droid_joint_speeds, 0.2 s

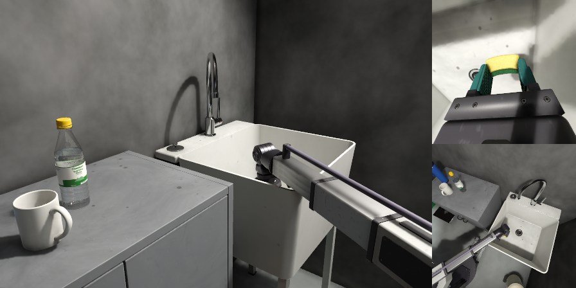R joints 31 187 187 -5 -98 -32, 683 -400 718, -16 0 -99, -1 100 0, 51. Torso joints 429. Base. Camera 180 558 1309, 58 -75 -33, -79 -61 -1

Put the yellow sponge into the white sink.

[0.00, 0.000, 0.000, 0.00, 0.00, 0.00, 0.28, 0.004, 0.000, 0.000, 0.00]
